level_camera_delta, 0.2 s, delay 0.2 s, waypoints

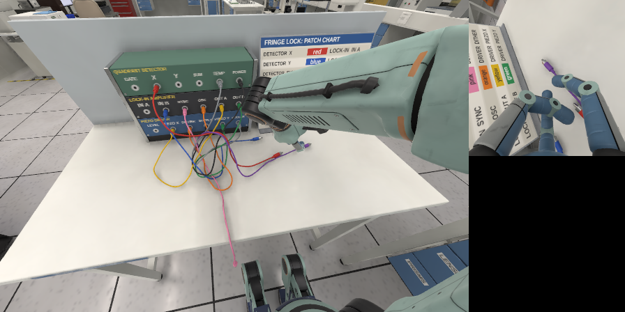R 213 348 381, 61 71 35, -61 70 -36, 26, tips 0 28 102, 15 9 146, -15 9 147. Base. Head -9 49. Camera 1276, 0 75 66, 100 0 0

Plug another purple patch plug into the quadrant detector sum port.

R503516509502504499501t500501500i500500500m500500500 B500499500 E499500
